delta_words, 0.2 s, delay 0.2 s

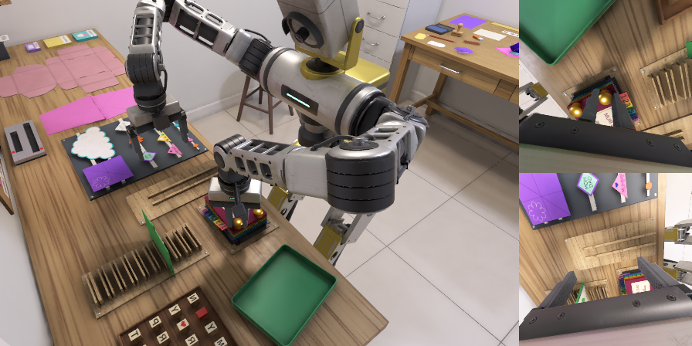R -245 538 680, 1 100 0, 81 0 59, 110. L -53 634 516, 0 100 0, -100 0 8, 23. Base. Camera 697, 0 68 73, 100 0 0

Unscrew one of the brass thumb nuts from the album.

R right 0 L left 1 ccw 56 close 6 B500500500
